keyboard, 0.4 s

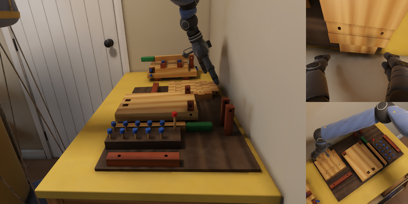R 257 291 949, 40 91 2, 3 -3 100, 152, tips 0 -89 177, 15 88 178, -15 87 178. Base. Camera 394, -3 40 92, 100 8 0

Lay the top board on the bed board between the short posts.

> d5 f19 w5 e6 l2 x1
